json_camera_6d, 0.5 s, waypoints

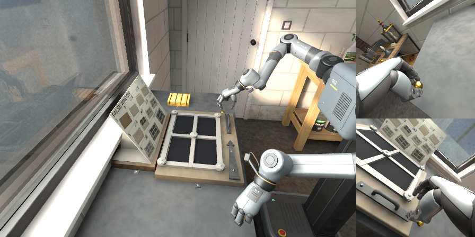R 289 -70 1226, -1 83 56, -99 -8 10, 43, tips 16 17 124, 26 76 125, 6 77 125, -13 40 67. L 212 326 688, 1 82 57, 74 -39 55, 18, tips 16 -28 123, 25 -63 125, 6 -62 125, -14 -43 56. Base. Camera 718, -1 -82 -57
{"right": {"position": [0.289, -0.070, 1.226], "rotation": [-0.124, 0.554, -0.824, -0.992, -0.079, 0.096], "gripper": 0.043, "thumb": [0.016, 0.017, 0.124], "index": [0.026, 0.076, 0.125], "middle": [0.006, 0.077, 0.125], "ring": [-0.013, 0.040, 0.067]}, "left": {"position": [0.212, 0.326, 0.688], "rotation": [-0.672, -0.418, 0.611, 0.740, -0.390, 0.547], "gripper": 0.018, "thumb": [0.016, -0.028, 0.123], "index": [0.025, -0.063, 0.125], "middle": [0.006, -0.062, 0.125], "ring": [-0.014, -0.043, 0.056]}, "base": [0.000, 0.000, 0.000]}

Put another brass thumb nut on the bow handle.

{"right": {"position": [0.300, -0.088, 1.350], "rotation": [-0.138, 0.562, -0.816, -0.990, -0.087, 0.107], "gripper": 0.043, "thumb": [0.017, 0.017, 0.123], "index": [0.026, 0.077, 0.125], "middle": [0.006, 0.077, 0.125], "ring": [-0.013, 0.040, 0.067]}, "left": {"position": [0.212, 0.326, 0.687], "rotation": [-0.673, -0.417, 0.611, 0.740, -0.390, 0.548], "gripper": 0.003, "thumb": [0.018, -0.038, 0.121], "index": [0.025, -0.056, 0.123], "middle": [0.006, -0.060, 0.124], "ring": [-0.013, -0.042, 0.056]}, "base": [0.000, 0.000, 0.000]}
